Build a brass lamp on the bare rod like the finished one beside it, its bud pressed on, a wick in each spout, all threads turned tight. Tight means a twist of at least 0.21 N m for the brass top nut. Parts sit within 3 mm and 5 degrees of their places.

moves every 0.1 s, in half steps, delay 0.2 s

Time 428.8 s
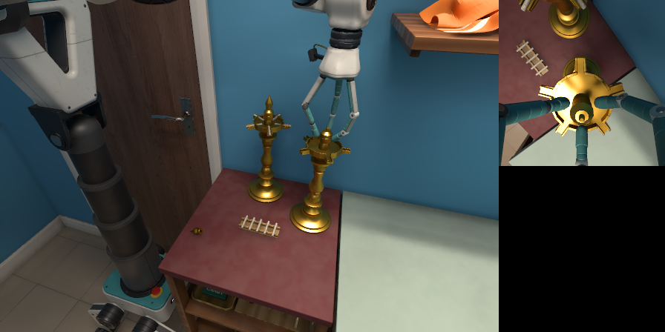C538 R551585390500600500598500518036t500476699i521512699m479512699e474497341

R498498502500344498500e504516499
R498498502500346498500
R498498502498346498500
R496498503498346500500e503518505
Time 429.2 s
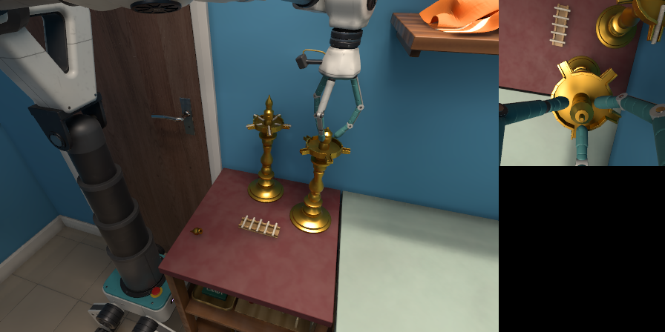C538 R551585390500600500553500585037t500475699i521512699m479512699e474500340

R496498503498346500500
R496498503500346500500e503510504
R496498503500344500500
R498498502500344500500
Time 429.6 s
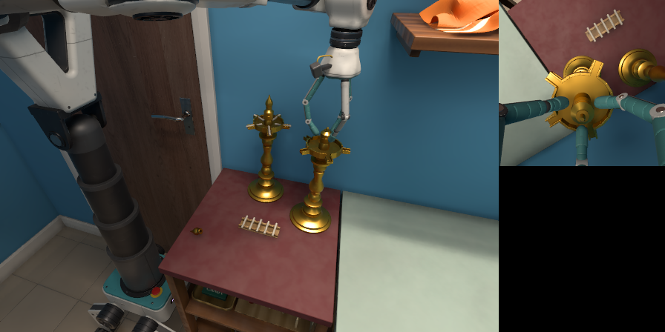C538 R551585390500600500473500596037t500475699i521512699m479512699e474502339

R499498504500344500500e499510504
R499498504500346500500
R498498502500346498500
R496498503500346498500
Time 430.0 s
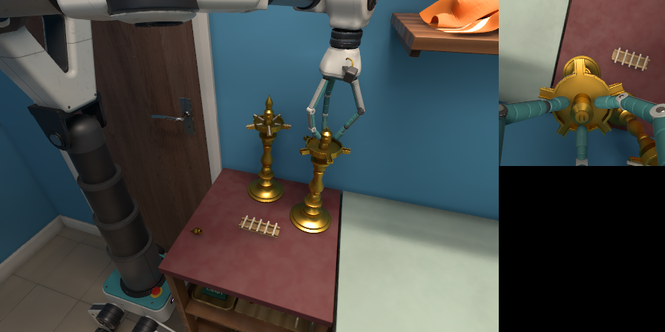C538 R551585390500600500411500545037t500475699i521512699m479512699e474504339

R496498503500352498500e502508502
R496498503500390500500
hold
hold
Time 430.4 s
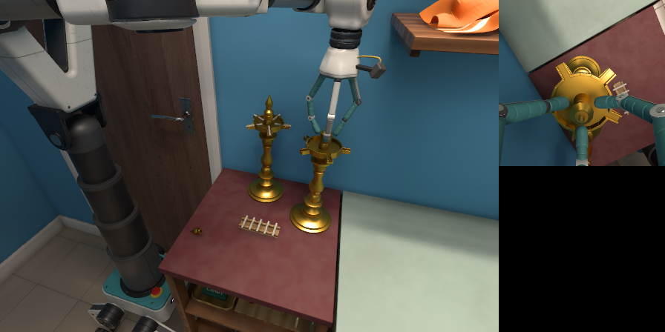C538 R550585390500600500406500467037t500475699i521512699m479512699e474505338

R498498502
hold
hold
Rt500501500i498499500m502499500
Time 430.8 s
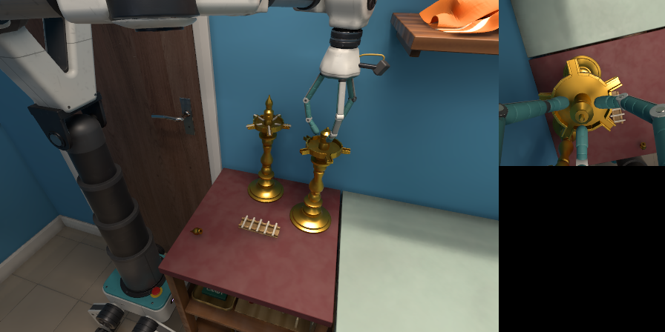C538 R551585390500600500413500450037t500475699i521512699m479512699e474505338

Rt500507500i493496500m507496500
Rt500511500i490494500m510494500
Rt500511500i496497500
Rt500501499i496498498m504498498
Rt500506497i488493495m511494495
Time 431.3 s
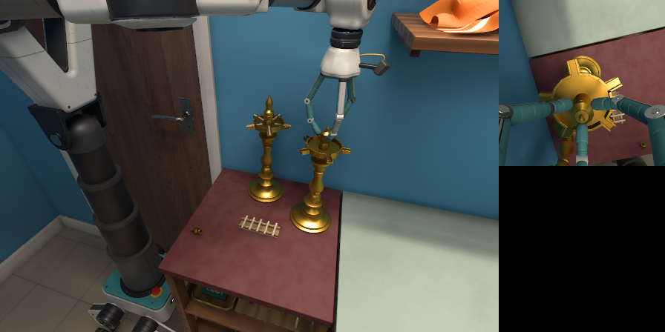C538 R551585390500600500413500450026t500481700i517510700m483510700e474505339

Rt500511495i481489492m518490492
Rt500513495i480489492m519489492
R498498502
Rt500512496i481490493m518490493
R498498502500506498500
R498498502500544498500
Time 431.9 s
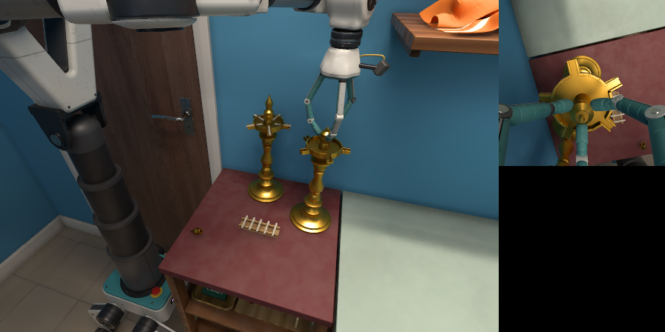C538 R551585390500600500413500450024t500481698i516509699m484509699e474505339

R498498502500590500500
R498498502500628500500e502498508
R498498502500646500500
R498498502500652500500e499490506
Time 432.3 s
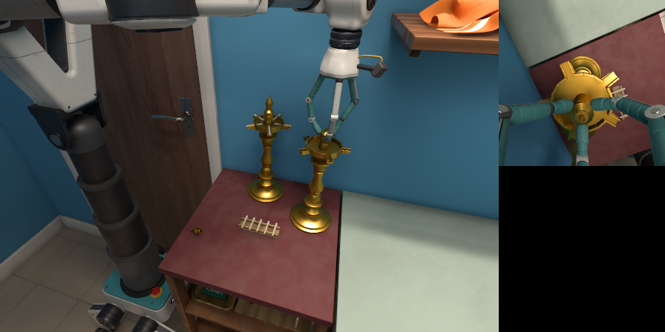C538 R551585390500600500403500474024t500481698i516509699m484510699e474505338

R498498502500654500500
R498498502500654500500e500490508
R498498502500654500500
R498498502500654500500i480491493m517488493e502488512
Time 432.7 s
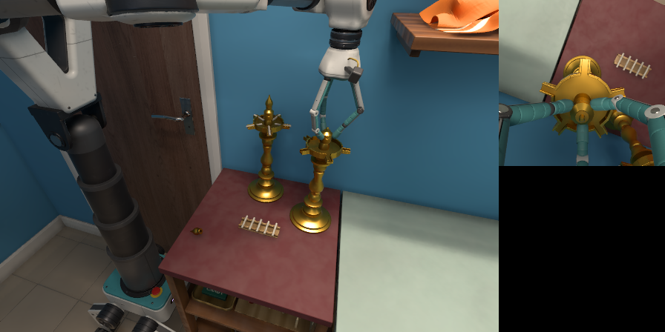C538 R551585390500600500414500552024t500482698i516509699m484510699e474504338

R498498502500654500500
R498498502500654500500
R498498502500656500500e500492508
R498498502500656500500
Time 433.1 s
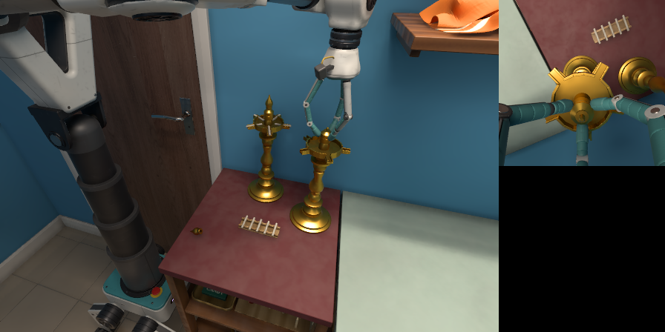C538 R551585390500600500479500598024t500481698i516509699m484510699e474502339

R498498502500656500500e501488512
R498498502500654500500
R498498502500654500500e499484513
R498498502500654500500i480492493m517488493
